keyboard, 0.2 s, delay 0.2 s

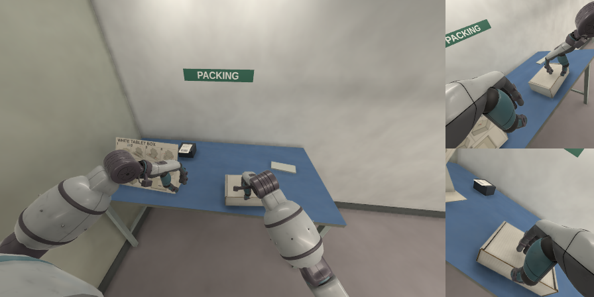R 118 631 500, -6 99 8, 2 -8 100, 45, tips 21 25 153, 29 88 154, 6 93 155. L -192 512 441, 20 98 5, -51 14 -85, 24, tips 21 -36 153, 30 -80 154, 6 -81 154. Base. Head 17 36. Camera 1551, 0 58 81, 100 0 0

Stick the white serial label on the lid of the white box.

R> a3 r16 w3 i3 j2 x13 thumb 0 2 0 index 0 -1 0 middle 0 -2 0 L> x1
